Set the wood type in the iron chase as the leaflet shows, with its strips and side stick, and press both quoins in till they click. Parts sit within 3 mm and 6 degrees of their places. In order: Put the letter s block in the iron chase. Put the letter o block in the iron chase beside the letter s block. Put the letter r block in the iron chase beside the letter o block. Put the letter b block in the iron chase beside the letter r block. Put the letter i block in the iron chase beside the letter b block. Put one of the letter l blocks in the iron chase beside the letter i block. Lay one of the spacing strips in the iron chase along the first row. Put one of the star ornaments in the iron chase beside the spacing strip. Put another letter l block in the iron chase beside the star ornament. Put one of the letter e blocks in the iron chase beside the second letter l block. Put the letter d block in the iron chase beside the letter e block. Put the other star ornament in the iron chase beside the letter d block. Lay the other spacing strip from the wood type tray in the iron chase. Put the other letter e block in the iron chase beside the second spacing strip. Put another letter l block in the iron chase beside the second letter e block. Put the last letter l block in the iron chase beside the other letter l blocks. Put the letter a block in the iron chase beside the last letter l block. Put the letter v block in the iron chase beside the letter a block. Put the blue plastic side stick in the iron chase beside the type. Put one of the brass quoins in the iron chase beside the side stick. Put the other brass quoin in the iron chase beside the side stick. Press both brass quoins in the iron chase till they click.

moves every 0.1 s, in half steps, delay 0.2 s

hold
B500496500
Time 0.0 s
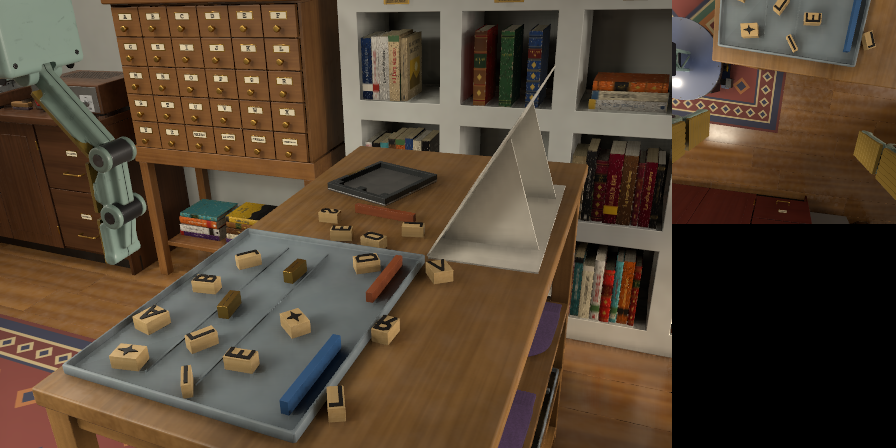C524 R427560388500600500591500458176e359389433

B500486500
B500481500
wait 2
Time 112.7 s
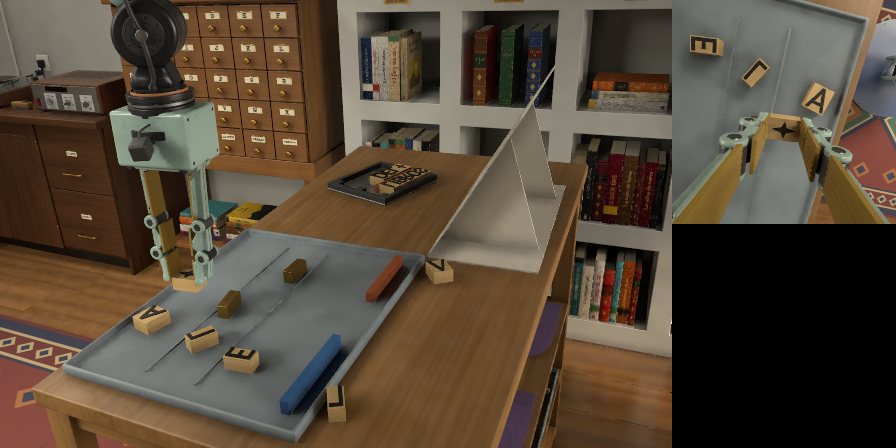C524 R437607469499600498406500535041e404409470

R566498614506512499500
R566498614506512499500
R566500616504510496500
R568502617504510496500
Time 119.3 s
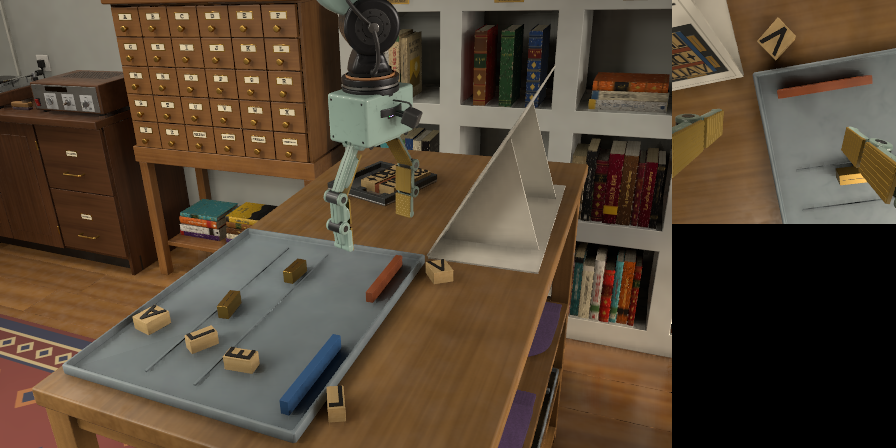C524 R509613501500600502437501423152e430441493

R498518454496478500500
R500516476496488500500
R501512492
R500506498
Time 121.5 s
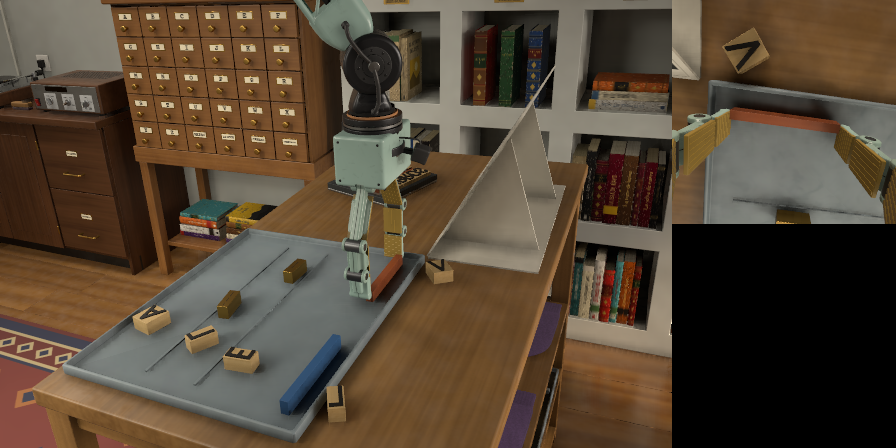C524 R508624487500600500457500410135e435447483

R500462502
R501464516
R501468536500502502500
R504478571500506502500
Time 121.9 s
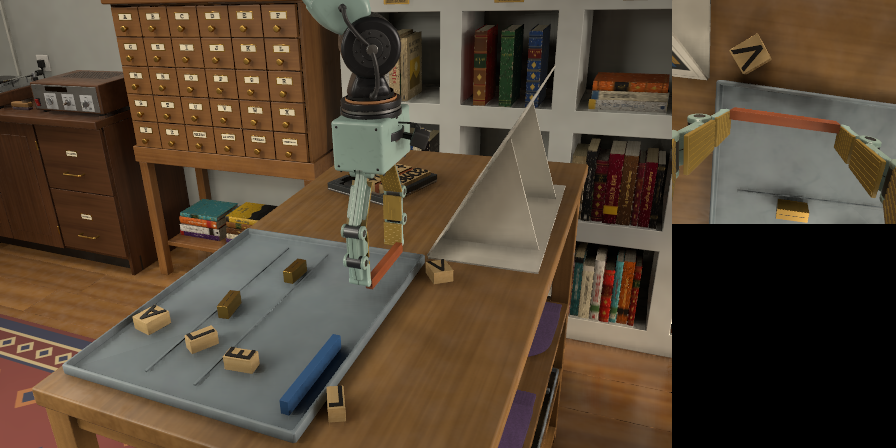C524 R509617487501600500457500410135e432442483

R503486603500508502500
R505490623500508500500
R504492629500508500500
R504492631502508498500
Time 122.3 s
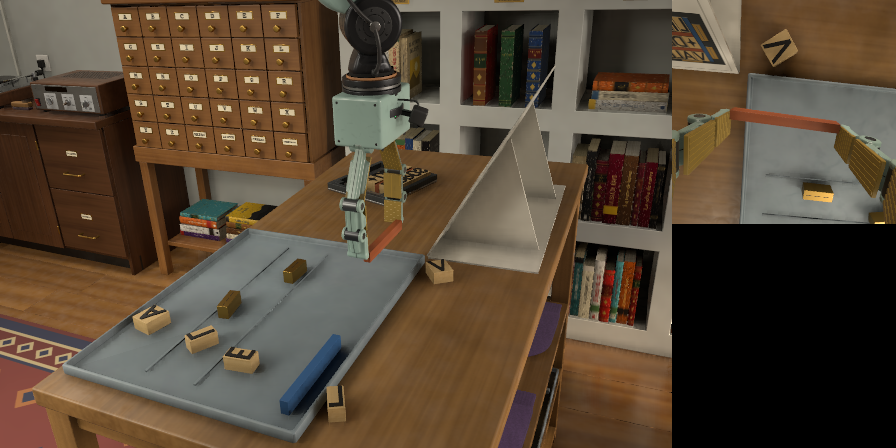C524 R509612501500600500454500411135e430440492

R504496631502510498500
R504498631502510498500
R506500631504508500500
R504500631504508500500
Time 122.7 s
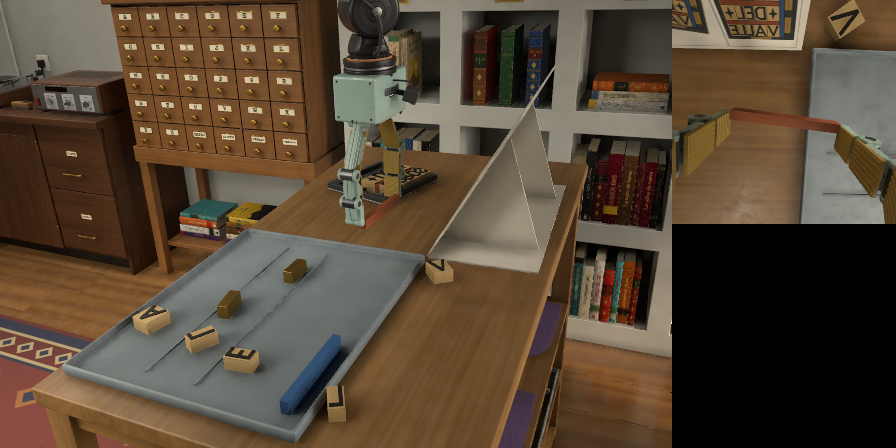C524 R510610528500600499448499415135e428443509

R504504631504510498500
R506504633504510498500
R506504633504508498500
R506508631504508498500
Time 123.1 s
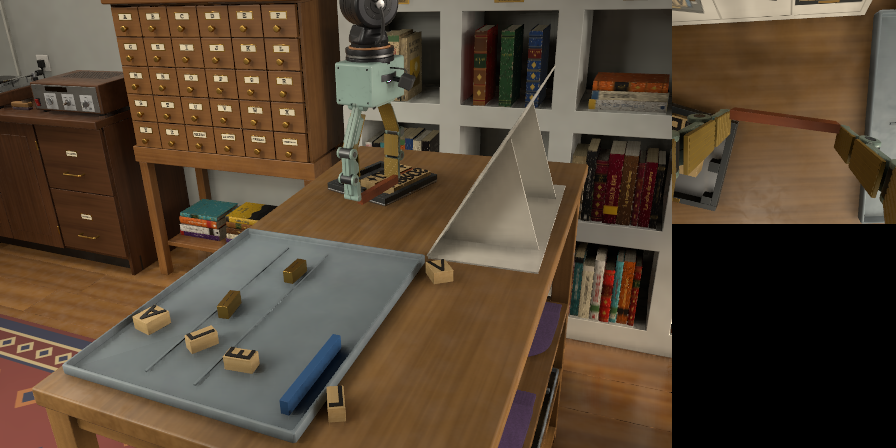C524 R511610556499600499442498419135e427449526

R504510631502510498500
R506510631502510496500
R504510627502508498500
R504512611504506496500
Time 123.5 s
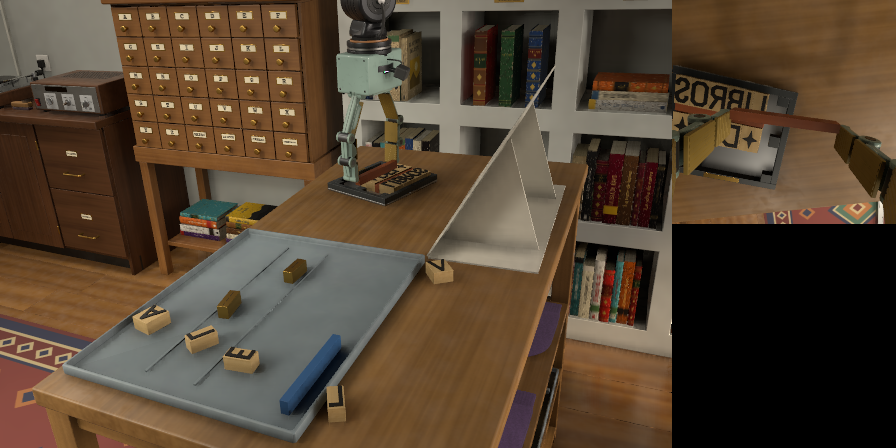C524 R511611584499600499436498423135e426459542

R504514589504506498500
R503516558
R505516537504502498500
R503516514
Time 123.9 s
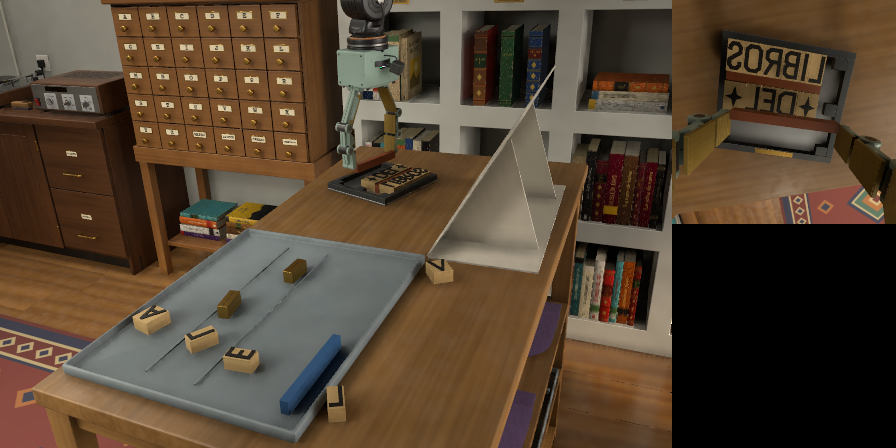C524 R512614608499600498432498427135e425472556

R502508502
hold
hold
hold
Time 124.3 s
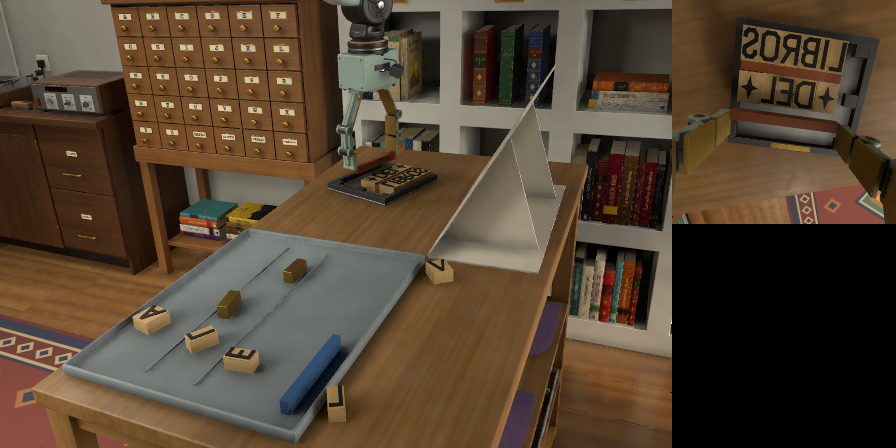C524 R512616613499600499431499428135e425476558

R500512500
R500526500
R500532500
R502526498
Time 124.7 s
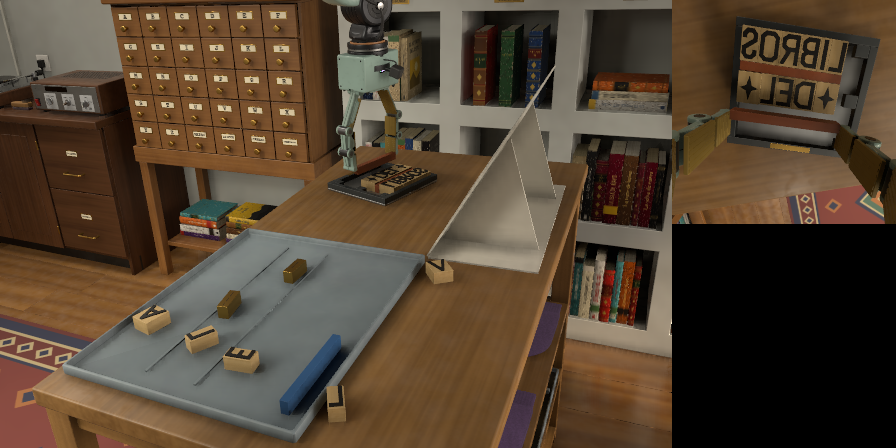C524 R512617613500600500431500428135e425476558

R504516496
R506508497502500498500
R506502497
R506500497
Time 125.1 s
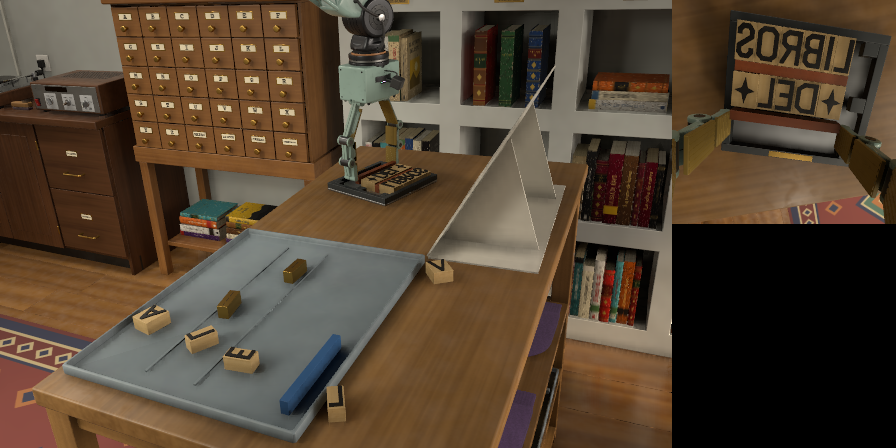C524 R512622613499600500431499428135e426480558

R504502498
hold
R502502500
hold
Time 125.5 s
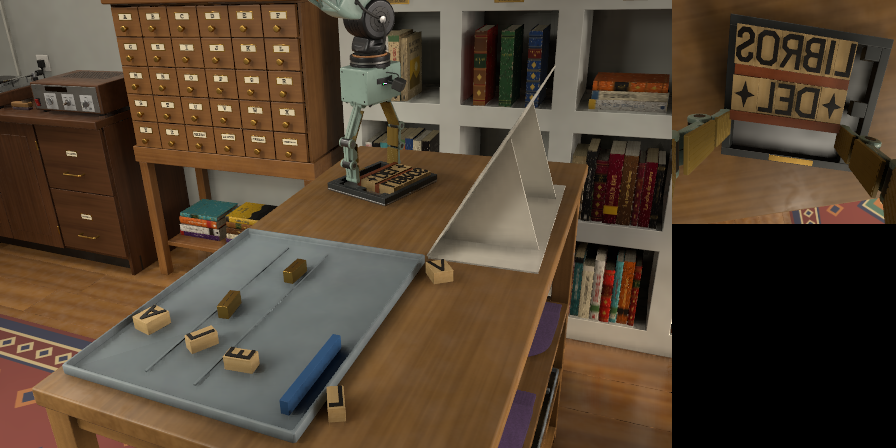C524 R513623612500600501431500427135e426480558

hold
R502502500500500500515
R502502500498500500506
hold
hold
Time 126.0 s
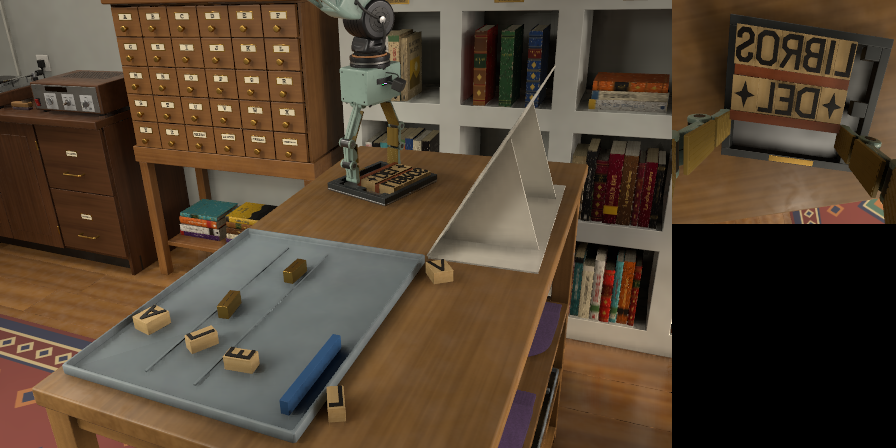C524 R513623612500600501431501428135e426480558

hold
hold
hold
R500496498
R500488500
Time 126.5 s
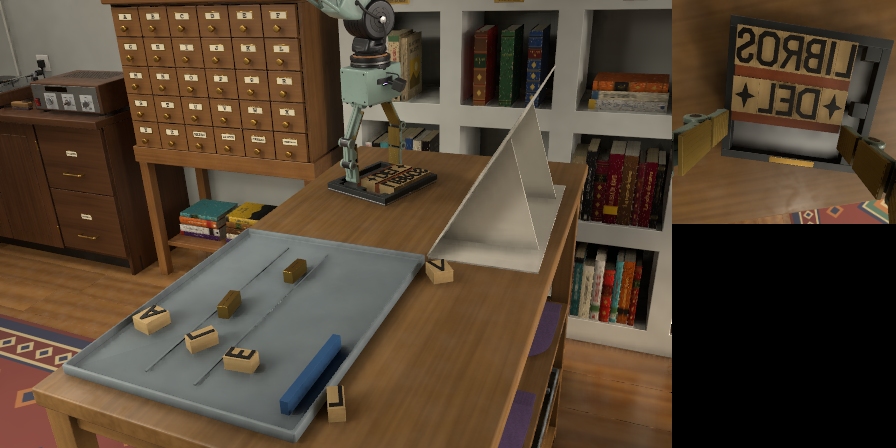C524 R514624612500600500431500428141e426480558

R500476500
R497466492500502500500
R492464475500504500500
R485468446500510502460
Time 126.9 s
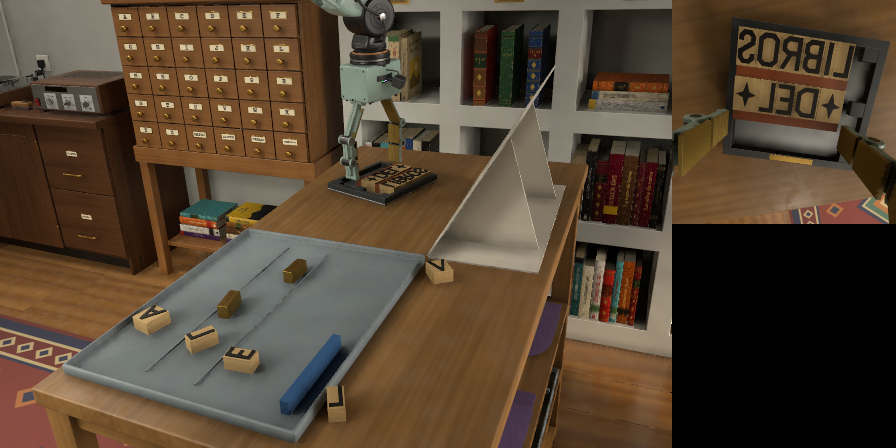C524 R514621612500600500431500428141e426479558

R474476413500516502460
R464480386500520502460
R459480374500522502500
R460482370498524504460
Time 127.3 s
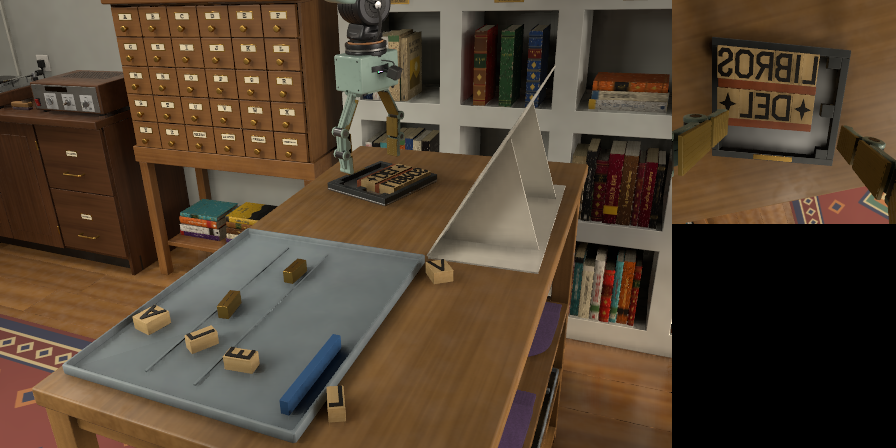C524 R511615604501600500427500431141e424466551

R460486370498524504460
R458488370497524506460
R458488368497524506469
R460492368495524506500
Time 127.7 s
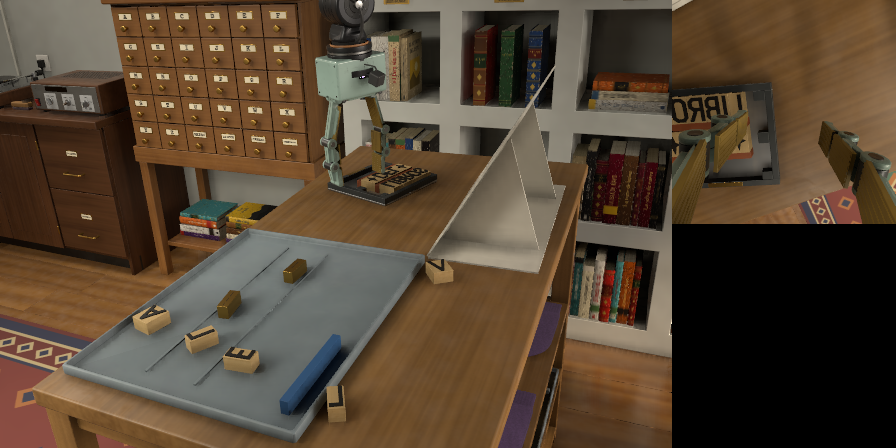C524 R503612578502600501417502444097e422447536

R460492368496524504500
R460494370496524504500
R460496368495524506500
R460496370495524506500
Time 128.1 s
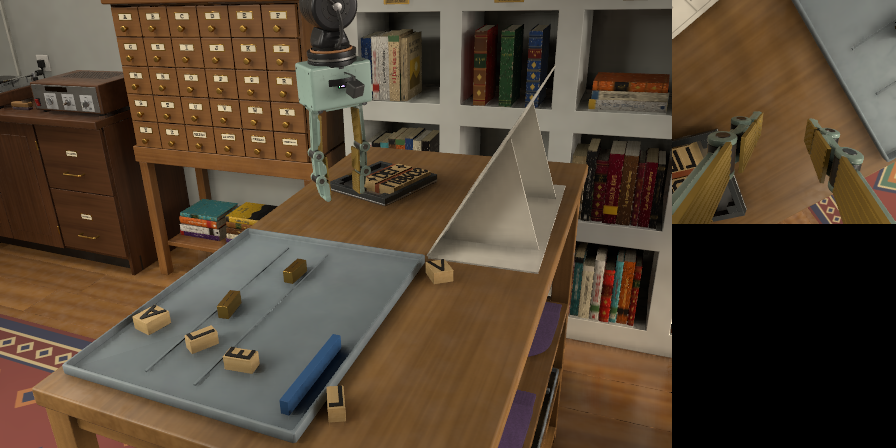C524 R494609546502600502408502462059e420435519

R460498370496524504500
R460498368498524504500
R460502368498524504500
R462502368496524504500
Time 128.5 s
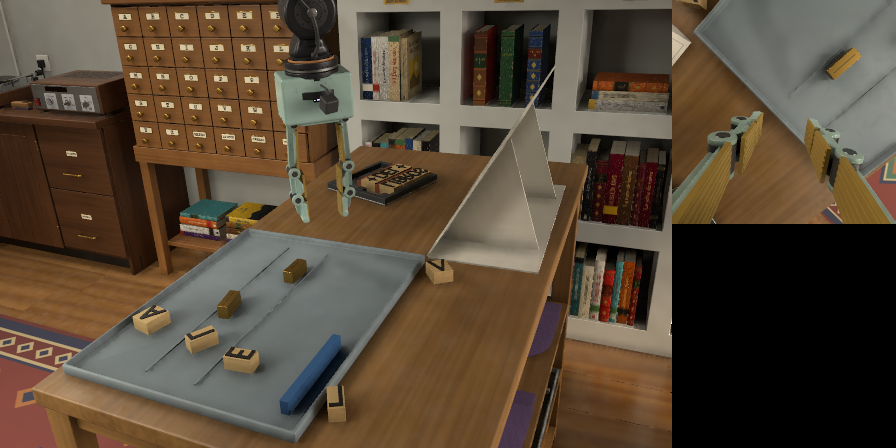C524 R485608519501600501402502479059e418427503

R460502370496524504500
R460504370496524502500
R460506368496524502500
R460504368496524504500
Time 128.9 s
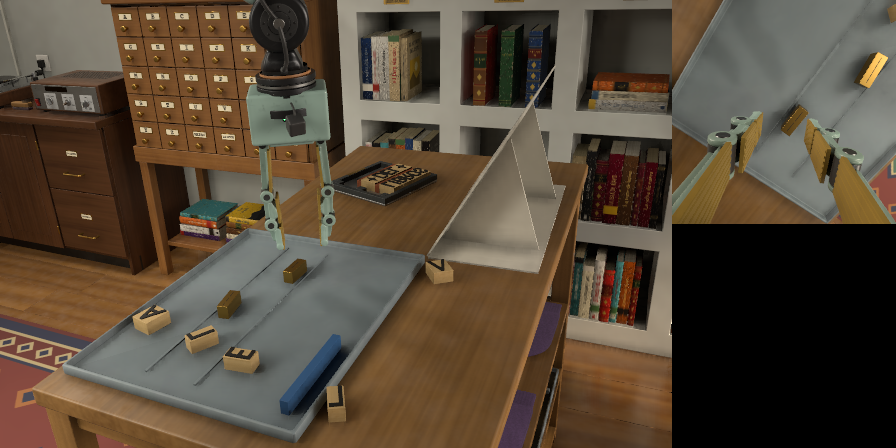C524 R477608491501600502400501497059e417422485

R462506368496522504500
R460508368496522504500
R460508368496524502500
R465508378496522502500
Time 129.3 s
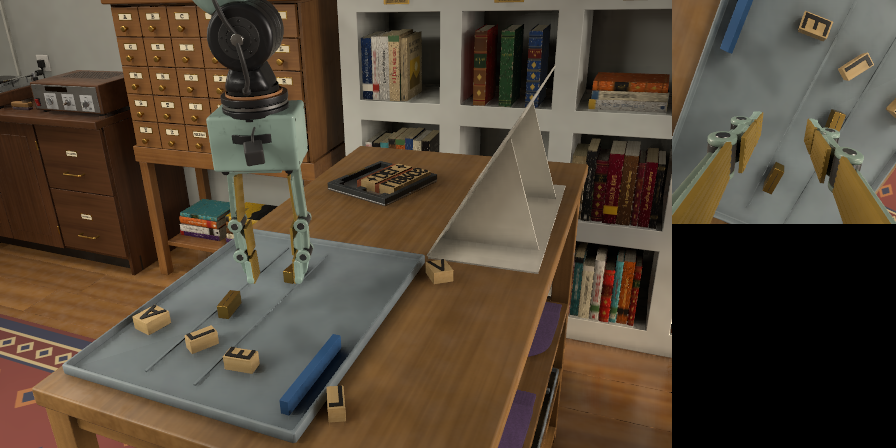C524 R468609463501600501401501514059e414419466

R471510397498518502500
R479512424496514502500
R486516451496510502500
R492516475
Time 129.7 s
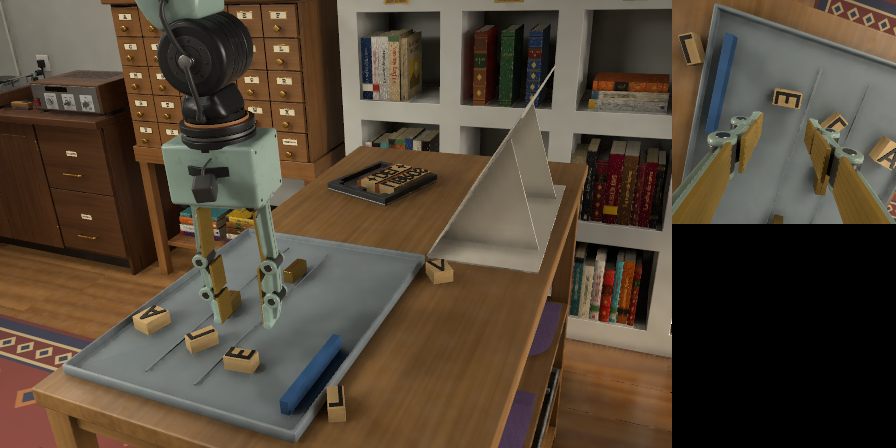C524 R460611438501600502404500529059e411419448

R499514490496502502500
R500508498
hold
hold
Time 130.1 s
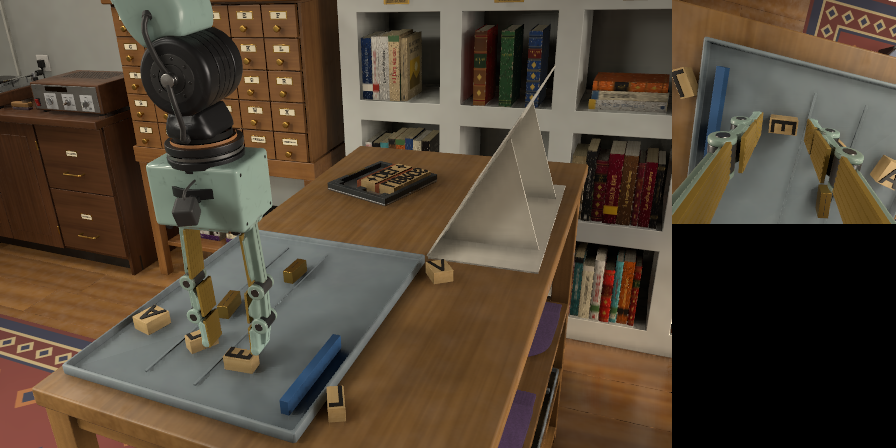C524 R458614431500600501406500534059e412421443

hold
hold
R500510500500498500500
R500522502500496500494
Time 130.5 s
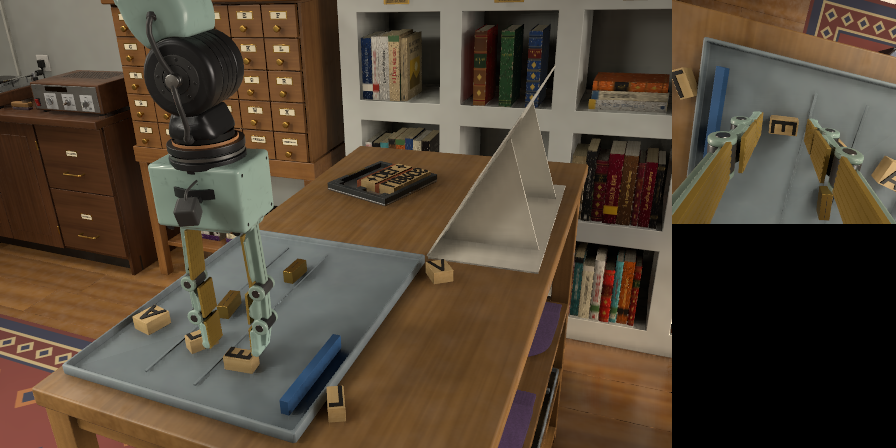C524 R458614431500600500406500534059e412421443

R500528502500496500500
R500526500
R500518500500500500504
R502508500500500500485
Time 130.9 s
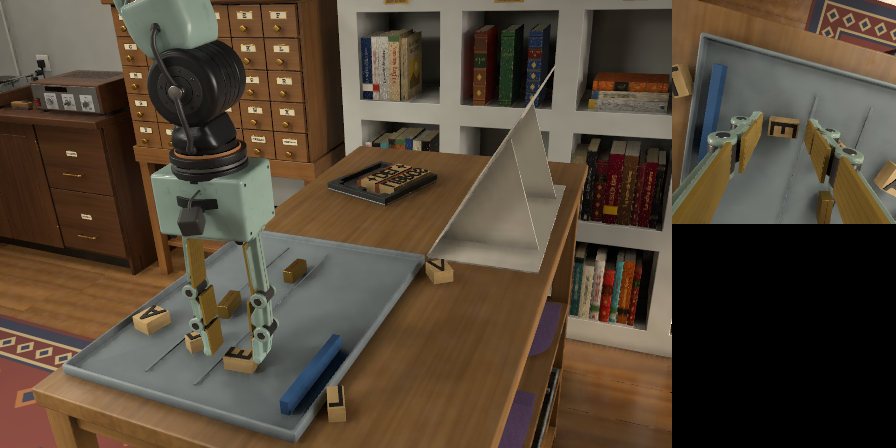C524 R458617431500600500405500532059e415424443

R500500500
hold
hold
hold
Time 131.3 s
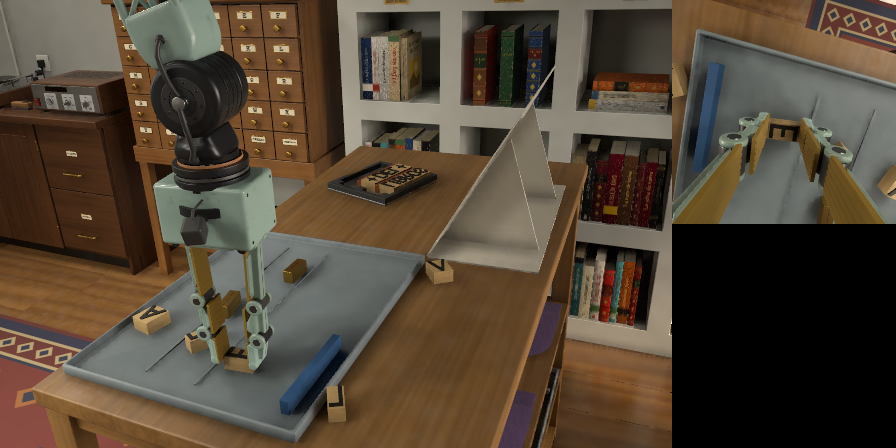C524 R458620431500600500405500532041e416426443

R500498500
R500494500
R500484500
R500476500
R500466500
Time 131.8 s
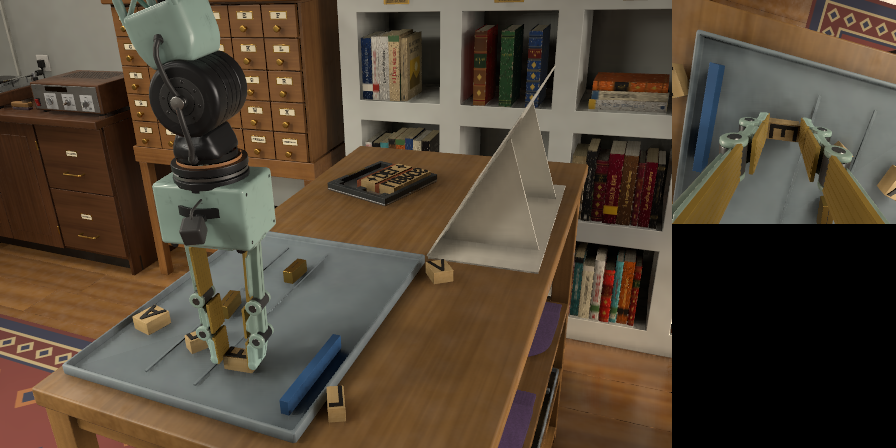C524 R458620431500600500405500532041e416426443

R502462502
R505466516
R511474535500502502500
R522484568500506502500
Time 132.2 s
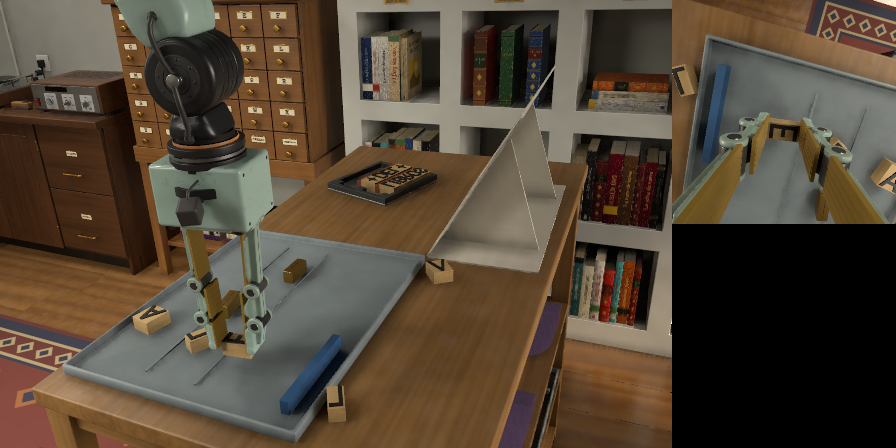C524 R458613431500600500405500532041e412421444

R533486599500508500500
R539490620500508500500
R540490628502506500500
R540492630504506498500
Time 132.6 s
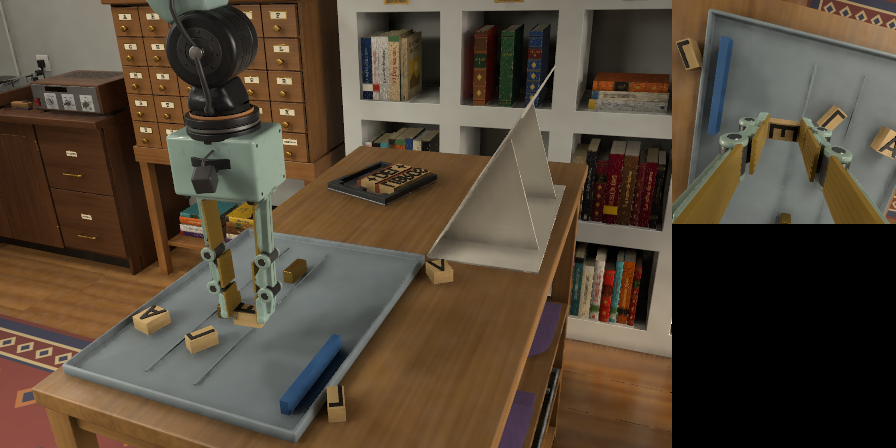C524 R463609445500600500406500535041e412418454

R542494630504508498500
R542496630504508498500
R542496630504508498500
R540498628504508498500
